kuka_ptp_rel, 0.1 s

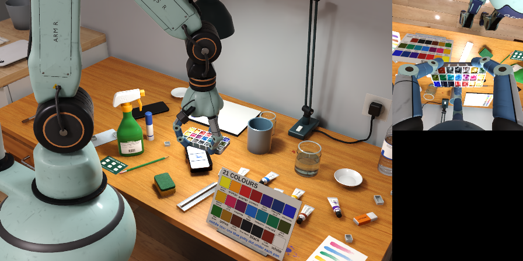R joints 44 -4 138 8 41 -116, 198 -198 1000, -1 0 -100, 41 91 0, 68, tips 0 -39 145, 34 19 146, -42 25 146. Torso joints 271. Base. Camera -529 -685 1615, 68 47 -56, 56 -83 -1

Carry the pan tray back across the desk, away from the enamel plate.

PTP_REL {A1 -0.17, A2 -0.06, A3 0.03, A4 -0.08, A5 -0.01, A6 0.23}
GRIP(53.3)
SET_base({forward 2.2, left -17.7, turn_left 0.03})
